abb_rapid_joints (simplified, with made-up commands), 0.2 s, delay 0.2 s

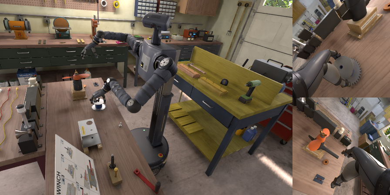R joints 99 96 -89 119 -101 66 -154, 446 -440 293, -1 0 -100, 100 -1 -1, 96, tips 15 -12 123, 21 106 124, 4 106 125, -13 107 122, -28 104 102. L joints 48 13 -80 102 16 -82 69, 467 -69 52, 0 -1 -100, -97 26 0, 79, tips 15 3 125, 24 -95 125, 6 -86 126, -10 -40 66, -21 -39 59. Torso joints 760. Base. Camera 678 1021 821, -43 -73 -54, -89 45 11
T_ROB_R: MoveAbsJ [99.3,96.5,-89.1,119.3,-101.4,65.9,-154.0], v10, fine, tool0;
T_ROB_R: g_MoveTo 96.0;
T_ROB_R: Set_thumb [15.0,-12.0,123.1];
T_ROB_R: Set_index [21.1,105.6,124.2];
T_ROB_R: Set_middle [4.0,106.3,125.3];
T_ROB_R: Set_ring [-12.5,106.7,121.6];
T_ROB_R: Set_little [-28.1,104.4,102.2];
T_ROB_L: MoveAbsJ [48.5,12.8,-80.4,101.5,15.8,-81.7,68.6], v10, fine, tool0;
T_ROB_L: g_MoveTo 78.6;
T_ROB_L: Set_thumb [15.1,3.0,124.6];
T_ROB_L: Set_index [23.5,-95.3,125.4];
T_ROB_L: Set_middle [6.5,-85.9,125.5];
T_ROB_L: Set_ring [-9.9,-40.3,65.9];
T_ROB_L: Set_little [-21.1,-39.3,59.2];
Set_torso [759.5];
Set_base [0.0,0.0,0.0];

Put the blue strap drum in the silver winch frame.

T_ROB_R: MoveAbsJ [99.3,96.6,-89.1,119.4,-101.4,65.9,-154.0], v10, fine, tool0;
T_ROB_R: Set_thumb [14.9,-12.0,123.1];
T_ROB_L: MoveAbsJ [48.4,12.9,-80.4,101.7,15.7,-81.8,68.6], v10, fine, tool0;
T_ROB_L: g_MoveTo 54.1;
T_ROB_L: Set_thumb [16.6,-37.6,121.1];
T_ROB_L: Set_index [22.1,-72.9,125.5];
T_ROB_L: Set_middle [6.2,-65.8,120.7];
T_ROB_L: Set_ring [-9.8,-40.2,59.4];
T_ROB_L: Set_little [-20.8,-39.4,54.2];
